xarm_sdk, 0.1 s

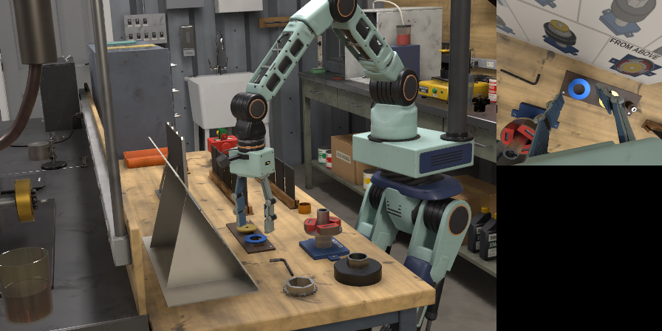R 559 99 903, 0 0 -100, 35 -94 0, 76. Base. Camera 1286 1398 1419, -47 -85 -24, -87 49 -5
arm.set_servo_cartesian([559.2, 99.1, 903.3, -179.9, 0.0, 20.7])
arm.set_gripper_position(466)
base.move(0.0, 0.0, 0.0)

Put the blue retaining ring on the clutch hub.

arm.set_servo_cartesian([559.2, 99.1, 895.3, -179.9, 0.0, 20.7])
base.move(-0.1, 0.2, 0.0)
